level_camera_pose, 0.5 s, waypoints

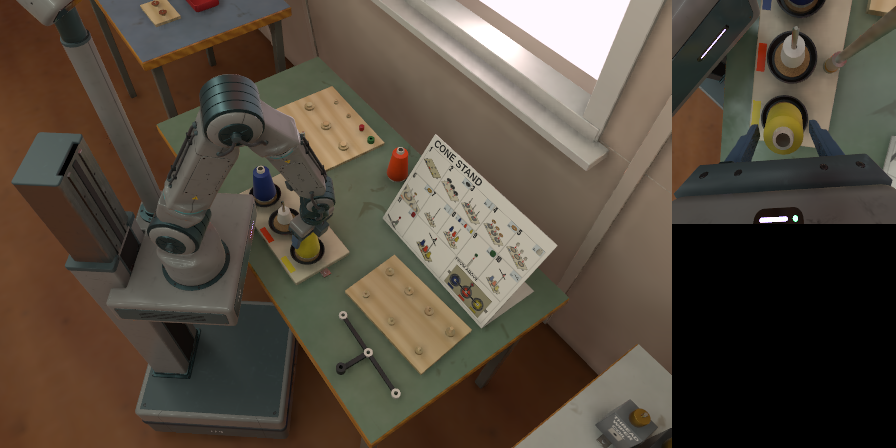R -78 1123 757, -16 97 15, 69 0 72, 71. Base. Camera 1236, 0 82 58, 100 0 0
R481781439484597515569500572071 B500500500

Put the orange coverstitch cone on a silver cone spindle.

R481774439484598515570501572071
